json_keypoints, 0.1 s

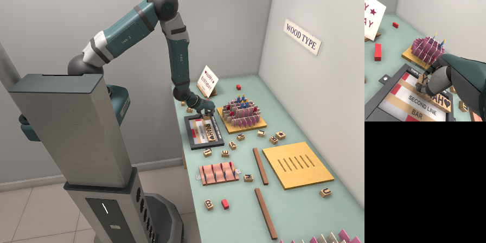R 292 -409 67, 18 1 -98, 24 -97 4, 15, tips 15 27 124, 15 68 125, 7 45 63. Base. Camera -608 -423 824, 74 11 -66, 11 -99 -5
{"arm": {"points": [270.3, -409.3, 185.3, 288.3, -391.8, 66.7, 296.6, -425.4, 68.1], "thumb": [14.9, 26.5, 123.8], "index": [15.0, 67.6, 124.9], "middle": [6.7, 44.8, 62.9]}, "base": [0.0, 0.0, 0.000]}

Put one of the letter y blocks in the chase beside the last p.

{"arm": {"points": [267.8, -409.1, 185.2, 287.9, -398.6, 66.9, 292.7, -418.6, 67.7], "thumb": [16.9, 43.2, 118.9], "index": [17.3, 51.2, 120.2], "middle": [6.8, 44.9, 62.8]}, "base": [0.0, 0.0, -0.001]}
